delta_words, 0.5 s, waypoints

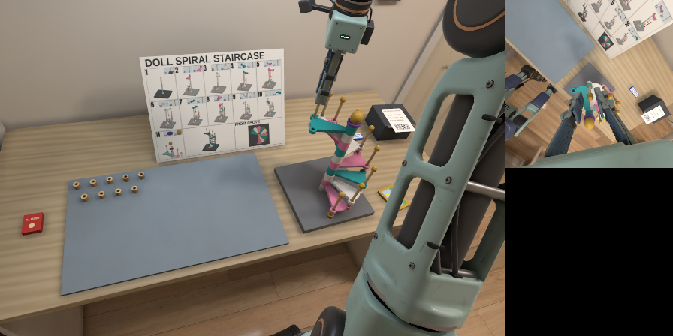R 204 433 593, 0 100 0, 19 0 98, 28. Base. Camera 770, 8 77 63, 99 -10 0

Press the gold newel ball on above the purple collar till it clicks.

R right 8 up 57 near 8 open 40 B500500500
